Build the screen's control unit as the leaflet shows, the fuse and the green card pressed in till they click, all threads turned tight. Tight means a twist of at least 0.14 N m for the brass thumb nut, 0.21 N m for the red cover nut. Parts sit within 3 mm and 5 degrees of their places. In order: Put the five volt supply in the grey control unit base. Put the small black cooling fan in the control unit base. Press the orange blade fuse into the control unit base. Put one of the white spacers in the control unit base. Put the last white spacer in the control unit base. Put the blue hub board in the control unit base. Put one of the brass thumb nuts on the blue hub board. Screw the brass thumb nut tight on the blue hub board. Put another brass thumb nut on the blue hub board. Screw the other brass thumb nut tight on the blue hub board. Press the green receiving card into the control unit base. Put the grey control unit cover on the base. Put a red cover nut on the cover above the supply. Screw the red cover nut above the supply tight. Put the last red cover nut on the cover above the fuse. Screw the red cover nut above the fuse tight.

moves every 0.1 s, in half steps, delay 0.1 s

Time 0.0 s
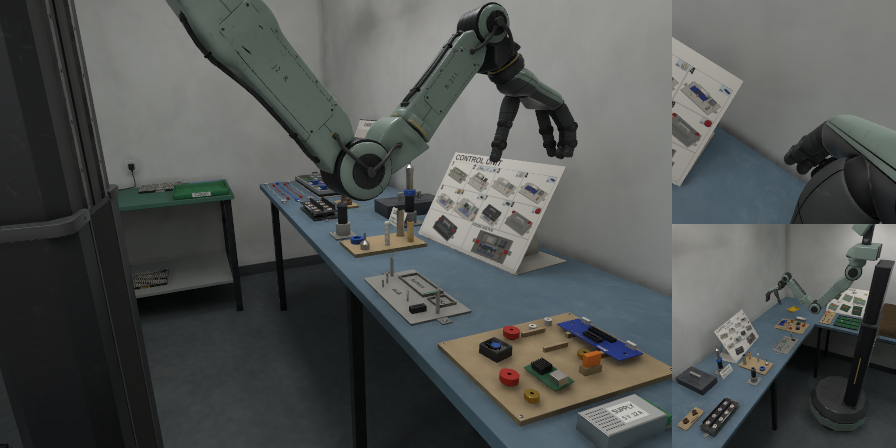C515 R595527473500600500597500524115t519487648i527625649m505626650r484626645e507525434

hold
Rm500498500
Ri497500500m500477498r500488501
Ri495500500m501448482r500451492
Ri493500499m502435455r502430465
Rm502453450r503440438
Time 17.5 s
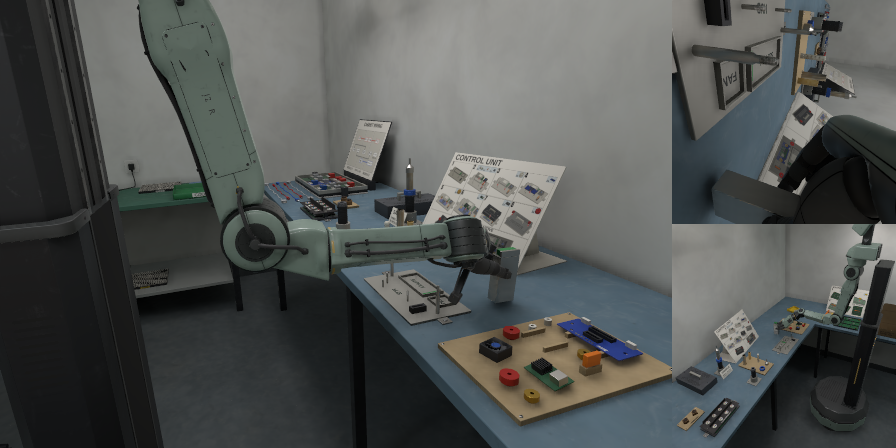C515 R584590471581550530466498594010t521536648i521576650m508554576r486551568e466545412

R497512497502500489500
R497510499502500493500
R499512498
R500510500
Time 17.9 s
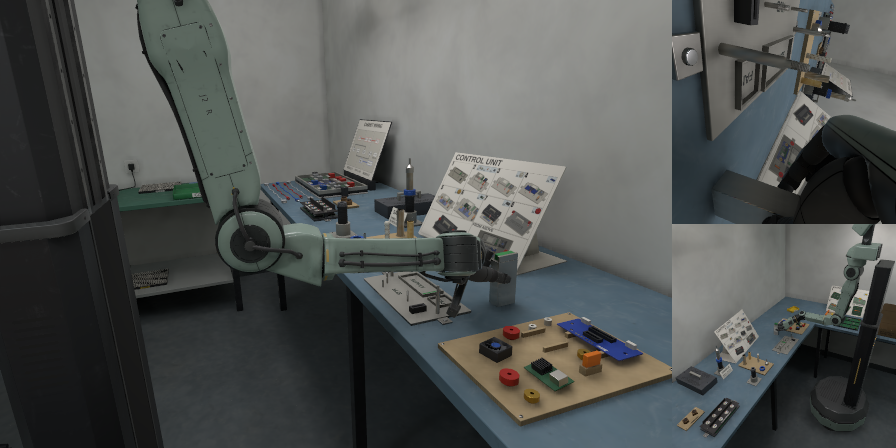C515 R584592471584544531466499594010t521536648i521576650m508554576r486551568e465545412

R500498500
hold
hold
hold
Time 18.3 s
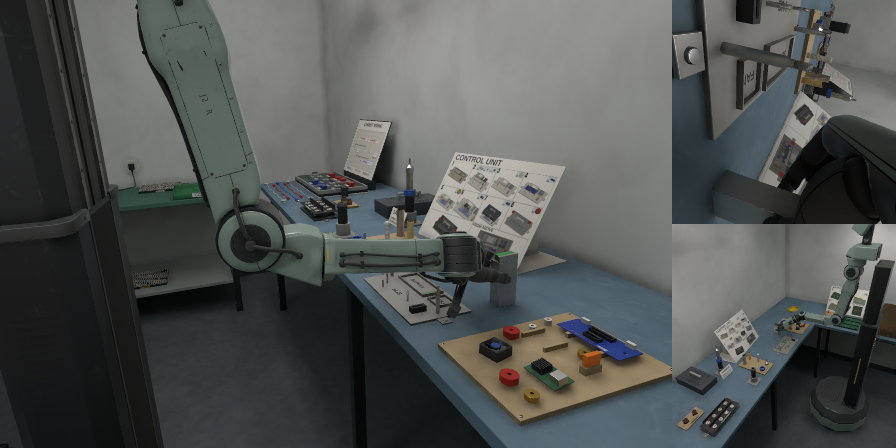C515 R584592471584544531466499594010t521536648i521576650m508554576r486551568e465545412

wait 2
R498500501t502525492i504474491
Rt500511497i501489497
Rt500499500i499500500
R499500498i500501500
hold
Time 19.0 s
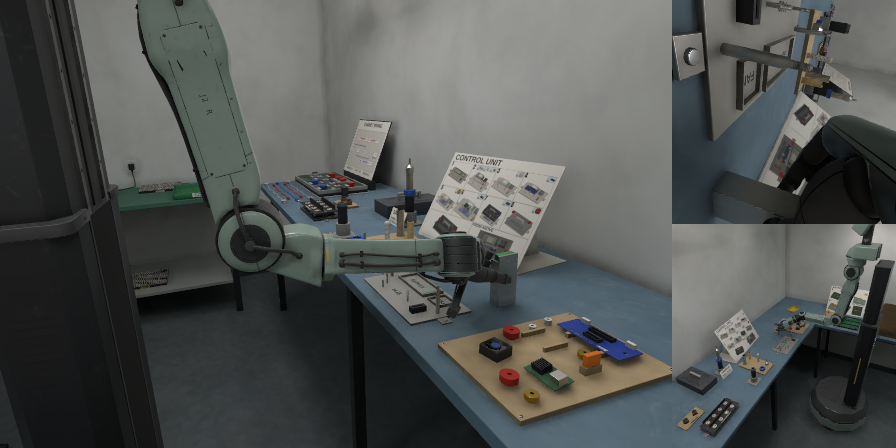C515 R584592471584544531466499594013t520534649i521577650m508554576r486551568e465545412

Rt501500500i500501500
Rt500498500i500501500
Rt500494500i499505499m500499503r500499502
Rt499494500i499506499m500499507r500499506
Rt499496500m500498509r500497508
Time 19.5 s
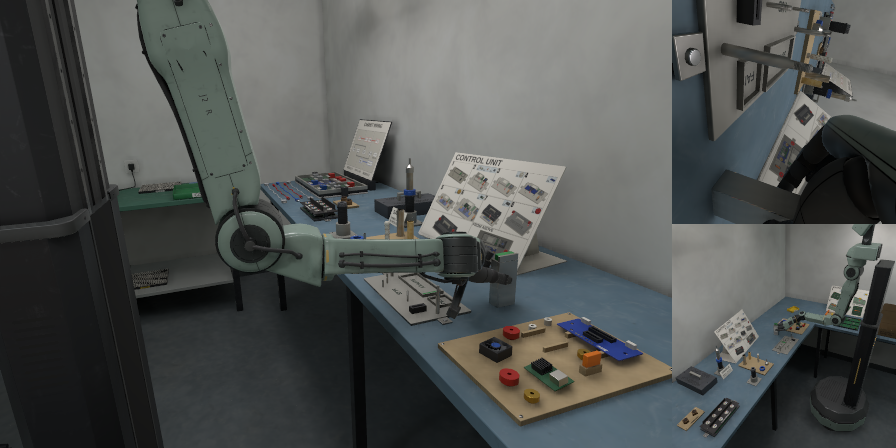C515 R584592471584544531466499594016t521532649i521580650m508554577r486551568e465545412

Rt499499500i499501500m500499508r500498508
Rm499500506r500499506
Rm500500503
R485488494m500501502r500500502
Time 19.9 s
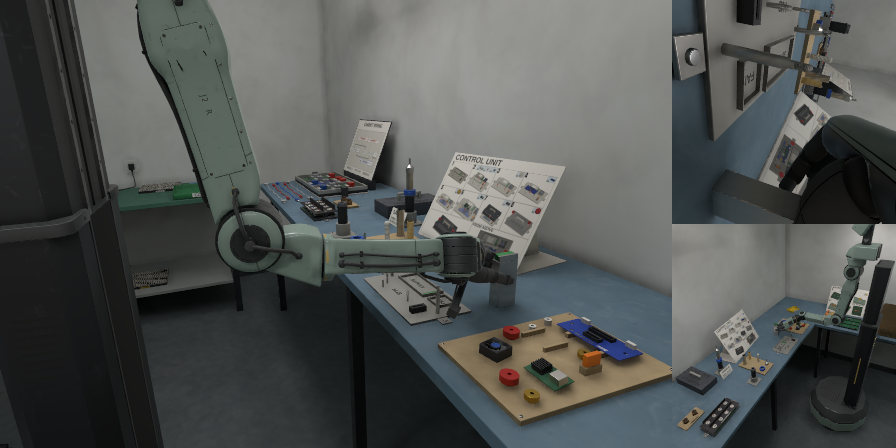C515 R584592471584544531466499594021t520528649i520585650m508552587r486548578e465545412

R469474490m500501502
R459466485
R456464483
R471476489
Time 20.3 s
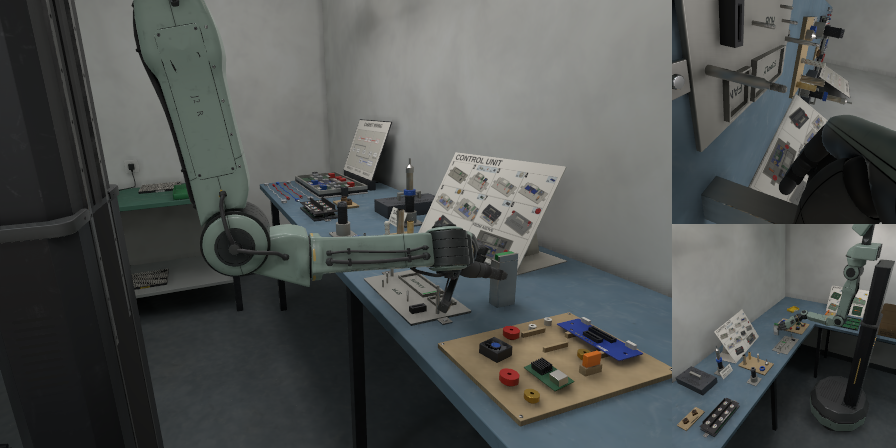C515 R578587469584544531466499594021t520528649i520584650m508552589r486548579e458546410

R490492497
hold
hold
R503500508500514500500t500498500i500502500
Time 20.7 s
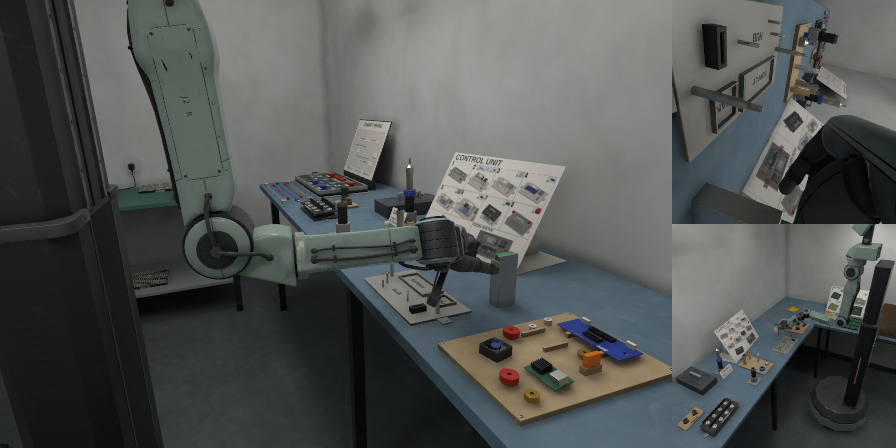C515 R574584467584544531466499594022t520528649i520584650m508553589r486548579e454546410

R503500514501526502500t500495500i500505500
R501500516501532502500t500492500i500508500
R503502514501532502500t500490500i500510500
R505500515501532502500t500491500i500508500
